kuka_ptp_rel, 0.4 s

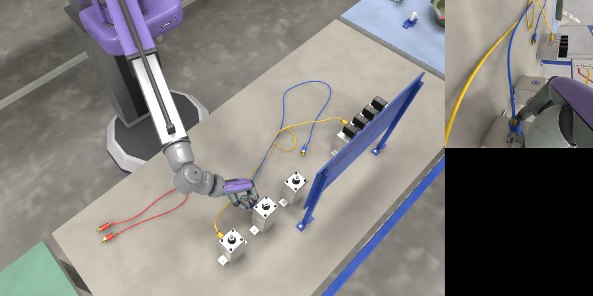R joints 17 80 271 58 -65 -148, 885 -96 50, 73 5 -68, -8 100 -2, 0, tips 15 41 121, 17 66 123, 7 33 70, -8 28 64, -17 31 56. Torso joints 633. Base. Camera 1171 -386 1053, -43 30 -85, 63 78 -4

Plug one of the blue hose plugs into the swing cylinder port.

PTP_REL {A1 0.34, A2 0.66, A3 -14.9, A4 -0.22, A5 -0.63, A6 0.40}
GRIP(0.6)
SET_thumb({thumb_x 0.3, thumb_y -4.2, thumb_z 0.3})
SET_index({index_x -0.6, index_y 4.5, index_z 0.4})
SET_middle({middle_x 0.8, middle_y 0.0, middle_z -1.0})
SET_ring({ring_x 1.7, ring_y -0.1, ring_z 0.1})
SET_little({little_x -0.1, little_y 0.0, little_z 1.8})
SET_base({forward 0.3, left 0.0, turn_left 0.01})
